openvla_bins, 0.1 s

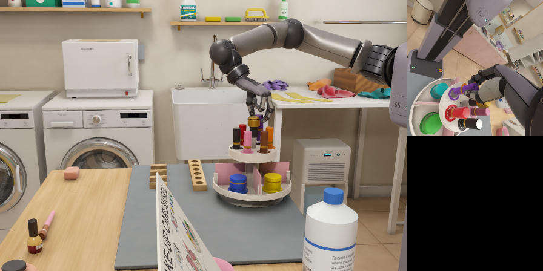R 149 -46 1223, 4 98 22, 90 6 -43, 11, tips 14 27 104, 20 50 105, 4 52 105, -9 36 47. Base. Camera 486, 1 -97 -26

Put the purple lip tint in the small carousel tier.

128 128 128 126 128 130 0 128 128 128 128 128 128 128 128 128 128 128 128 128 128 128
